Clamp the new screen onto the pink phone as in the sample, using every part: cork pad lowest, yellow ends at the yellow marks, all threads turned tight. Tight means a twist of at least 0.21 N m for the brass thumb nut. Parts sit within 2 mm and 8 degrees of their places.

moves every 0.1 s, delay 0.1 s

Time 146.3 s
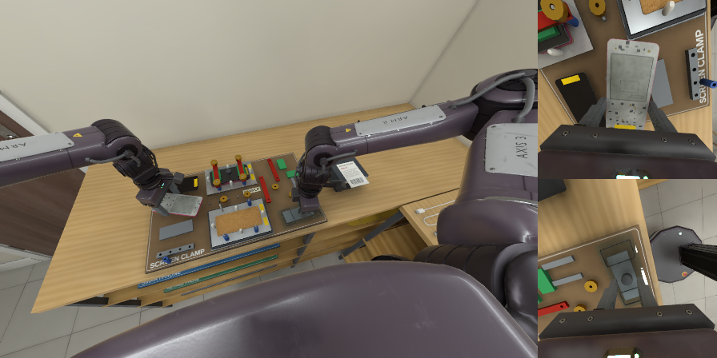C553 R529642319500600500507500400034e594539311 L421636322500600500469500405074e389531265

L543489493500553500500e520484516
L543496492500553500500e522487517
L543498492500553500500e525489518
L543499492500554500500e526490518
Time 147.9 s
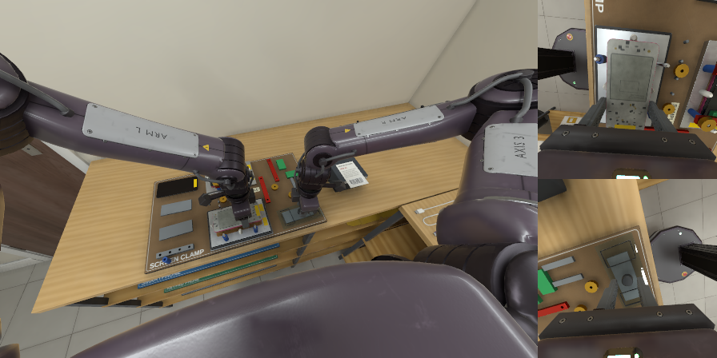C553 R529643319500600500507500400034e594540311 L479641313500600500472500596074e429522286

hold
L500499498
hold
hold
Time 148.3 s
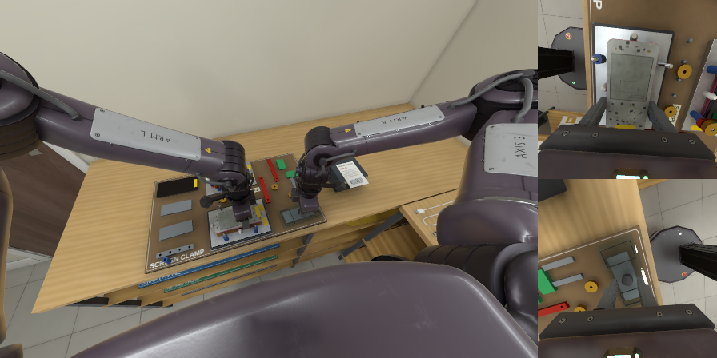C553 R529643319500600500507500400034e594540311 L479642313500600500472500596074e429522286

hold
L499500499500500501500
L499502499
L499504498
L499504499
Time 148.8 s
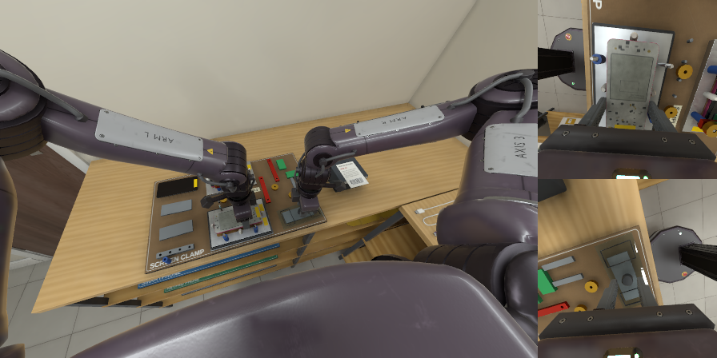C553 R529643319500600500507500400034e594540311 L479643313499600500472500596074e430523287

L499504499
L500504499
L500504499
L500504499
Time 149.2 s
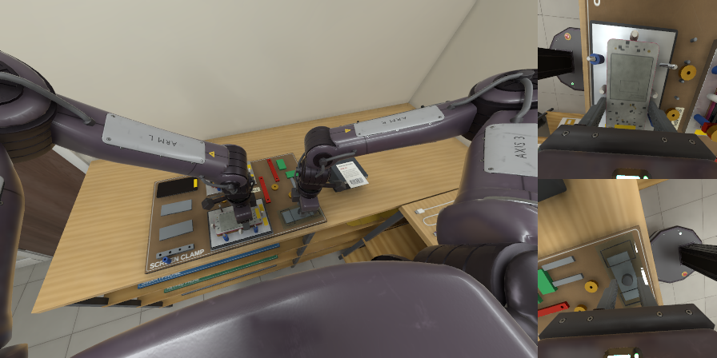C553 R529643319500600500507500400034e594540311 L479645313499600500472500596074e430525288

L499504498
L499504498
L499504499500500500510
hold
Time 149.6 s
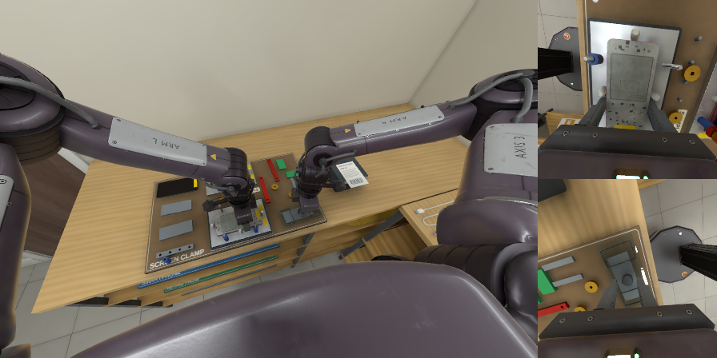C553 R529643319500600500507500400034e594540311 L479648313499600500472500596074e431526288

hold
hold
hold
hold
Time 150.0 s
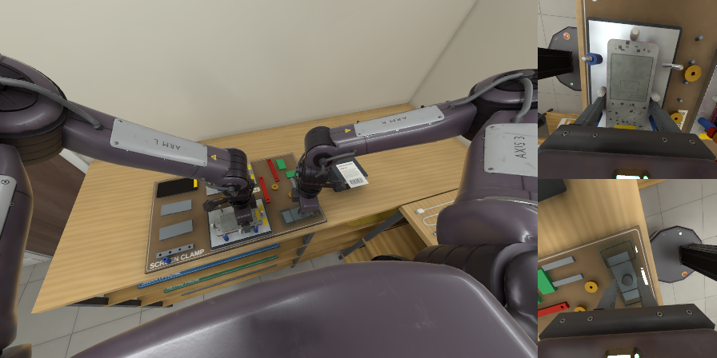C553 R529643319500600500507500400034e594540311 L479648313499600500472500596084e431526288

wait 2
L500495499
L499489498
L497477497500498500500
L493467495501494500460
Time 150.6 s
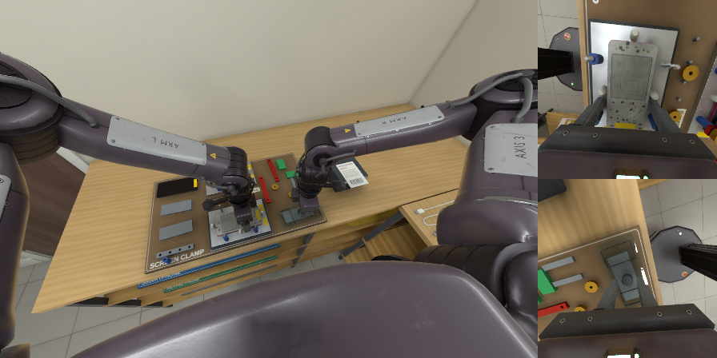C553 R529643319500600500507500400034e594540311 L478644313499600500472500596084e429523287

L480469488501485500460
L468477480500474499460e464486480
L454487473500463499500
L445496467500455500460
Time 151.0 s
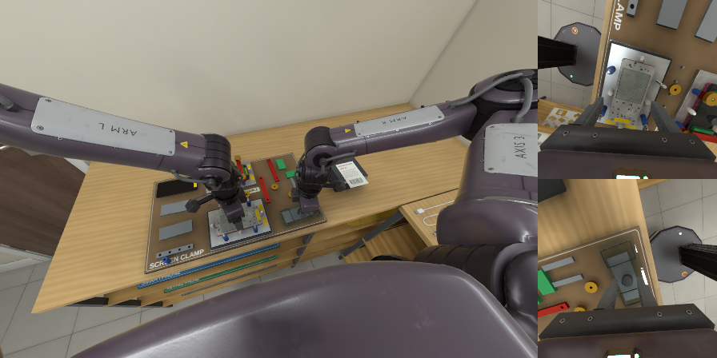C553 R528643319500600500507500400034e593540311 L468632307500600501444499583071e412516277

L441504464499451500463
L441509464499450500500e448511461
L442515465500451500500e453515457
L444519466500452500500e455522452
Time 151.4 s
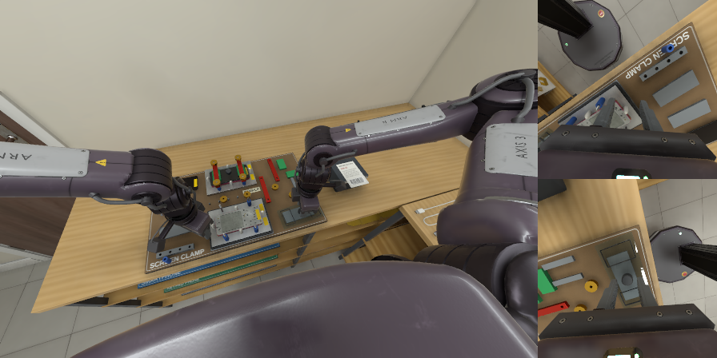C553 R529643320500600500507500400034e594540311 L443635292500600500402500522037e389521259

L452519470500459500500e459532450
L462516476500468501500e467538453
L476510485499480501500e481528469
L489505493500490501500e493514487
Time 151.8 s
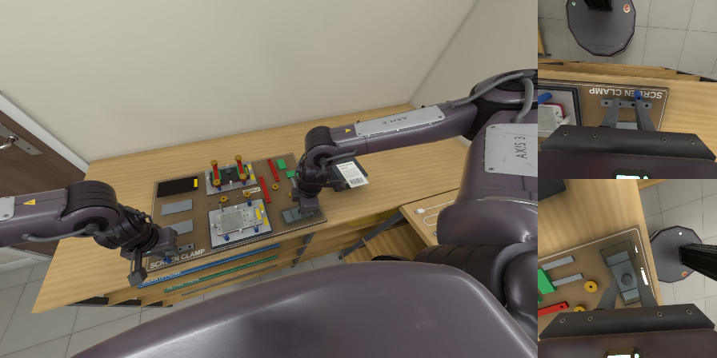C553 R529643320500600500507500400034e595540312 L423643281501600500406501465027e375535239

Le498505497
L500500500
hold
hold
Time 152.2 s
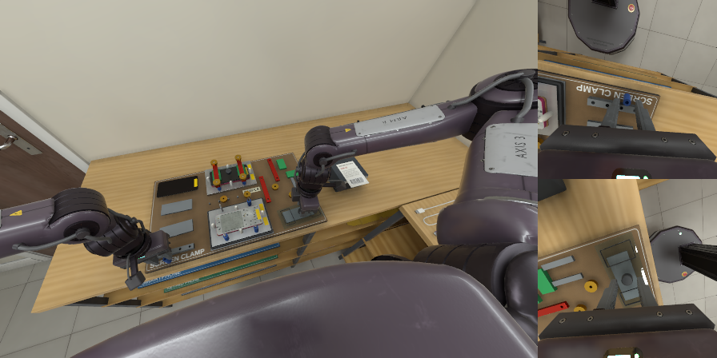C553 R529642320500600500507500400034e594540311 L421643280500600500408500460027e373536238

L501500499
L501502499e499506501
L501507500e498513501
L500511499e499513503
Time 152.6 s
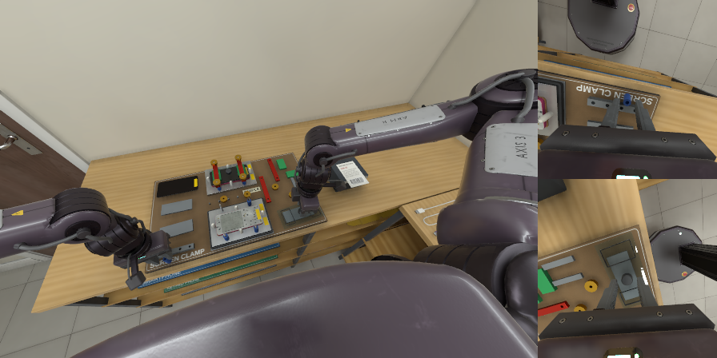C553 R529642320500600500507500400034e594540311 L421644280500600500408500461027e373539238

L500510499e499511502
L500506499e500508502
Le500504501
L501500499
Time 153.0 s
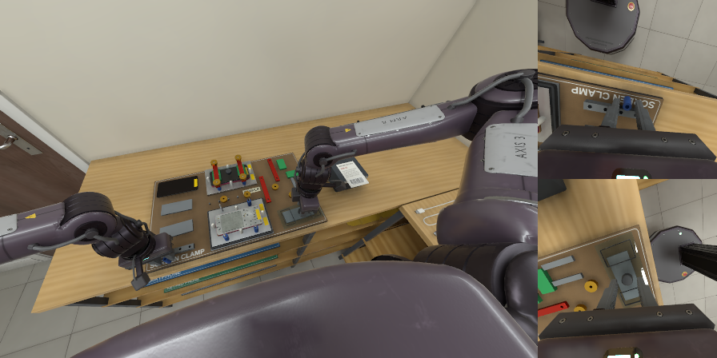C553 R529643320500600500507500400034e594540311 L421648280500600500408500461027e373543238

hold
L500499499500500500473
L500499499
hold
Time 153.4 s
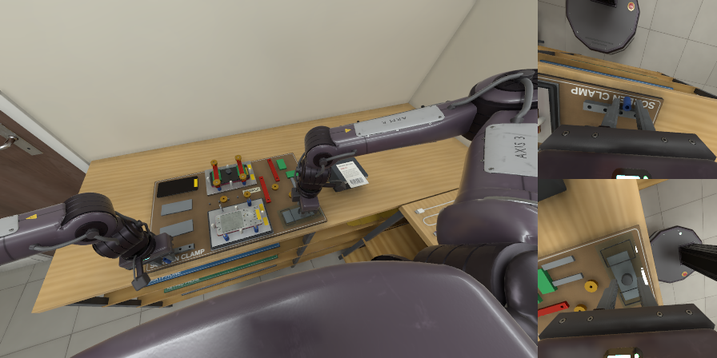C553 R529643320500600500507500400034e594540311 L421648280500600500408500461027e373543238

hold
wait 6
L501500499
hold
hold
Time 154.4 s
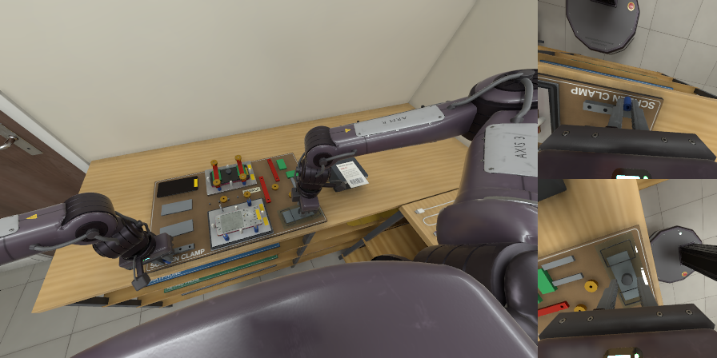C553 R529643320500600500507500400034e594540312 L421649280500600500408500461013e373543238

L502498500
L502496500e499502499
L503489502e499504498
L506482506
L516475517
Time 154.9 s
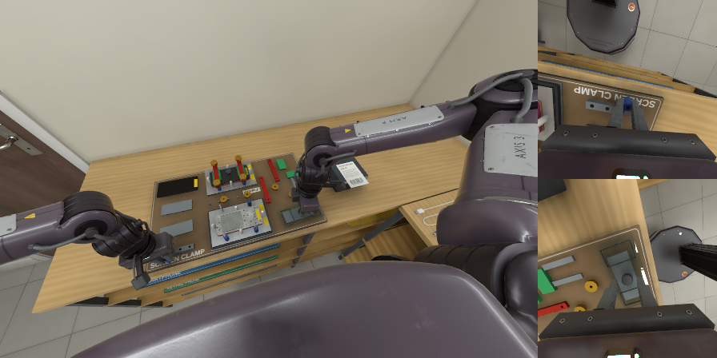C553 R529643320500600500507500400034e594540311 L423645281500600500408500461013e373543238

L528471530
L538473541499500500500e526478554
L544477549e536478559
L547484551e541487556
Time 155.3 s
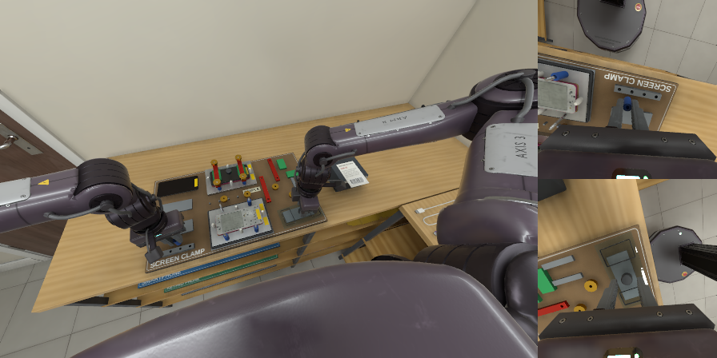C553 R529643320500600500507500400034e594540312 L436634296500600499408500461013e384534260

L547490549e543496550
L540495542e540499540
L531499534
L519502521
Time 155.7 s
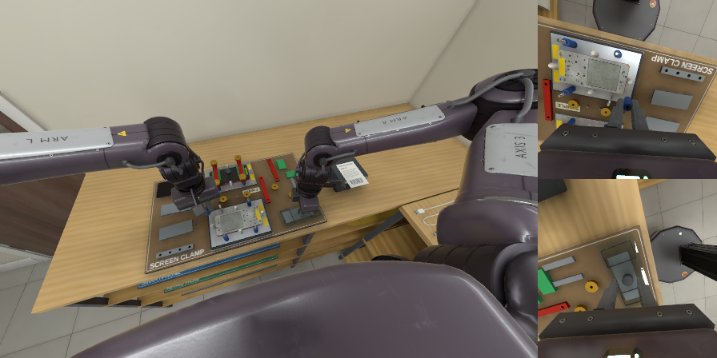C553 R529643319500600500507500400034e594540311 L456630318500600499408499460013e401533277

L509503509
L502502502
hold
hold
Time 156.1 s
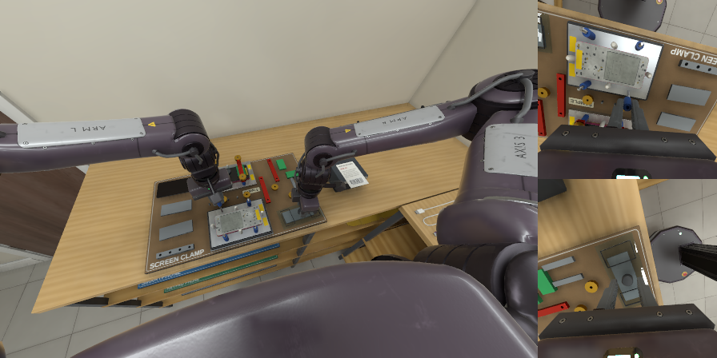C553 R529643319500600500507500400034e594540311 L459631321500600499408500460013e404534279

hold
hold
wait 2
L498499498
hold
